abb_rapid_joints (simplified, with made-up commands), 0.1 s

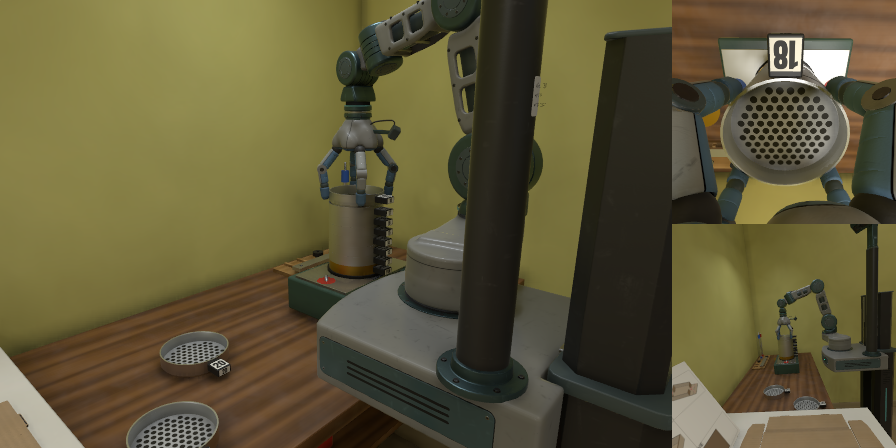R joints 81 -71 7 108 1 65 -56, 424 -224 273, 0 -1 -100, 70 71 -1, 117, tips 0 -66 157, 67 0 158, 0 70 158, -68 0 158. Torso joints 578. Base. Camera -235 577 478, 65 -72 -26, -74 -67 0
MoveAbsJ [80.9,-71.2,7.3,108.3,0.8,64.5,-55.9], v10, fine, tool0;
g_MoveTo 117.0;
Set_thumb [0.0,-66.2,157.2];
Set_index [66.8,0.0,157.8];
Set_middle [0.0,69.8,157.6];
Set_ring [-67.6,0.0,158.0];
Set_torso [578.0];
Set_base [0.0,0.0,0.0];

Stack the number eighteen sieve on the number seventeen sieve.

MoveAbsJ [80.9,-71.2,7.7,108.7,0.7,63.7,-55.8], v40, fine, tool0;
g_MoveTo 101.9;
Set_thumb [0.0,-50.3,157.4];
Set_index [41.8,4.0,155.8];
Set_middle [-2.0,41.8,156.6];
Set_ring [-43.6,4.0,157.0];
Set_base [0.1,0.0,0.0];
